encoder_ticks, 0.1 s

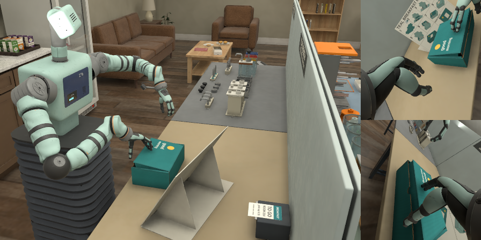R joints 40 36 -57 123 51 -77 45, 379 -5 108, 13 4 -99, 55 83 11, 81, tips 12 -11 103, 18 89 104, 3 90 105. L joints 19 76 -18 131 83 -71 42, 401 267 190, 0 0 -100, -86 50 0, 35, tips 13 -15 104, 18 -64 105, 4 -63 105. Torso joints 282. Base. Camera 985 -1224 878, -29 86 -41, 95 32 -1
2509,2458,1404,3446,2631,1173,2562,81,12,-11,103,18,89,104,3,90,105,2265,2914,1841,3537,2998,1236,2528,35,13,-15,104,18,-64,105,4,-63,105,282,0,0,2048

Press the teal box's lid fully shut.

2514,2455,1401,3442,2636,1163,2566,81,12,-11,103,19,87,105,3,90,105,2266,2914,1841,3537,2998,1236,2528,35,13,-15,104,18,-64,105,4,-63,105,282,0,0,2048
